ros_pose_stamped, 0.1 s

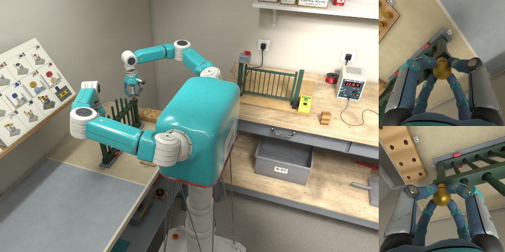R 492 -292 226, 1 0 -100, 88 48 0, 27, tips 0 -19 124, 19 0 124, 0 21 124, -20 0 124. L 495 43 226, -1 1 -100, -7 100 1, 27, tips 0 21 123, 20 0 124, 0 -19 124, -19 0 125. Base. Camera -338 1038 1132, 29 -75 -59, -94 -35 -1
right_pose: {position: {x: 0.4920, y: -0.2916, z: 0.2262}, orientation: {x: 0.510, y: 0.860, z: 0.001, w: 0.002}}
right_gripper: {position: 0.0266}
right_thumb: {thumb_x: 0.0000, thumb_y: -0.0194, thumb_z: 0.1238}
right_index: {index_x: 0.0193, index_y: 0.0000, index_z: 0.1244}
right_middle: {middle_x: 0.0000, middle_y: 0.0205, middle_z: 0.1239}
right_ring: {ring_x: -0.0202, ring_y: 0.0000, ring_z: 0.1242}
left_pose: {position: {x: 0.4951, y: 0.0426, z: 0.2258}, orientation: {x: 0.037, y: -0.999, z: -0.004, w: 0.005}}
left_gripper: {position: 0.0268}
left_thumb: {thumb_x: 0.0000, thumb_y: 0.0214, thumb_z: 0.1233}
left_index: {index_x: 0.0203, index_y: 0.0000, index_z: 0.1240}
left_middle: {middle_x: 0.0000, middle_y: -0.0188, middle_z: 0.1242}
left_ring: {ring_x: -0.0194, ring_y: 0.0000, ring_z: 0.1246}
base: {forward: 0.0000, left: 0.0000, turn_left: 0.000}

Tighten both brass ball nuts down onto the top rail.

right_pose: {position: {x: 0.4925, y: -0.2909, z: 0.2260}, orientation: {x: 0.671, y: 0.741, z: 0.005, w: 0.004}}
right_gripper: {position: 0.0100}
right_thumb: {thumb_x: 0.0000, thumb_y: -0.0086, thumb_z: 0.1177}
right_index: {index_x: 0.0019, index_y: 0.0000, index_z: 0.1143}
right_middle: {middle_x: 0.0000, middle_y: 0.0031, middle_z: 0.1148}
right_ring: {ring_x: -0.0028, ring_y: 0.0000, ring_z: 0.1151}
left_pose: {position: {x: 0.4947, y: 0.0428, z: 0.2252}, orientation: {x: -0.160, y: -0.987, z: -0.004, w: 0.007}}
left_gripper: {position: 0.0095}
left_thumb: {thumb_x: 0.0000, thumb_y: 0.0088, thumb_z: 0.1179}
left_index: {index_x: 0.0039, index_y: 0.0000, index_z: 0.1154}
left_middle: {middle_x: 0.0000, middle_y: -0.0029, middle_z: 0.1156}
left_ring: {ring_x: -0.0025, ring_y: 0.0000, ring_z: 0.1150}
base: {forward: 0.0001, left: 0.0000, turn_left: 0.000}
